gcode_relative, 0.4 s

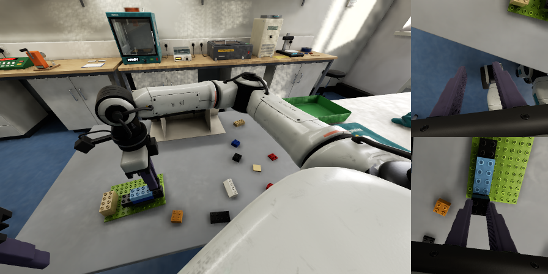R 419 -71 111, 0 -1 -100, 93 -37 0, 25. L 361 189 152, 0 0 -100, 0 -100 0, 45. Base. Head -39 41. Camera 136 -53 495, 59 -47 -66, -63 -78 0

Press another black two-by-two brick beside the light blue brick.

T1 G91 G1 X0.3 Y-0.1 Z-3.8 A0.0 B0.0 C0.0 S0.2
